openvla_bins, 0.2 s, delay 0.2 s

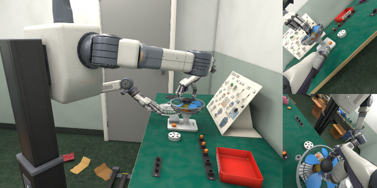R 250 25 1040, 1 96 29, -98 6 -17, 49, tips 15 15 125, 25 78 126, 6 78 125, -10 43 56, -22 41 51. L 25 130 1138, 9 96 25, -94 0 34, 29, tips 56 -104 74, 26 -141 100, 4 -153 102, -18 -145 97, -40 -122 85. Base. Camera 1356, -1 -96 -29

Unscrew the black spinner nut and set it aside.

128 128 127 128 205 149 144 128 129 128 128 128 128 128 128 128 128 127 131 128 129 130 128 128 128 128 128 128 77 128 128 128 128 128 128 128 128 128 128 128 128 128 128 128 128 128 128
